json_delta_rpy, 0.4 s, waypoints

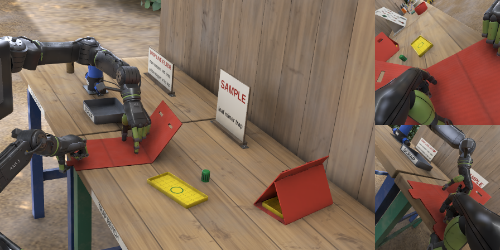R 343 79 -7, 15 38 -91, 30 86 41, 29, tips 16 16 107, 16 78 107, 6 44 74, -10 40 66, -22 39 60. L 462 228 16, -6 -6 -100, -71 70 0, 58, tips 15 3 124, 15 -95 125, 6 -44 74, -10 -40 66, -21 -39 59. Base. Camera 1054 -1340 823, -23 89 -40, 96 28 7

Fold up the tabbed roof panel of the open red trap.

{"right": {"position": {"x": 3.4, "y": 1.7, "z": 21.1}, "thumb": {"thumb_x": 0.0, "thumb_y": -0.2, "thumb_z": 0.0}, "index": {"index_x": 0.0, "index_y": 0.0, "index_z": -0.1}, "middle": {"middle_x": 0.0, "middle_y": 0.0, "middle_z": -0.5}, "ring": {"ring_x": -0.1, "ring_y": 0.0, "ring_z": 0.1}, "little": {"little_x": 0.3, "little_y": 0.0, "little_z": 0.1}}, "left": {"position": {"x": -1.4, "y": 0.7, "z": -7.7}, "rotation": {"roll": 0.0, "pitch": 0.3, "yaw": 0.0}, "grip": 0.59, "thumb": {"thumb_x": 0.1, "thumb_y": -0.7, "thumb_z": 0.2}, "index": {"index_x": 0.0, "index_y": -0.4, "index_z": 0.0}, "middle": {"middle_x": 0.0, "middle_y": 0.0, "middle_z": 0.1}, "ring": {"ring_x": 0.0, "ring_y": -0.1, "ring_z": 0.1}, "little": {"little_x": 0.2, "little_y": -0.2, "little_z": 0.2}}, "base": {"forward": 0.2, "left": -0.2, "turn_left": 0.0}}
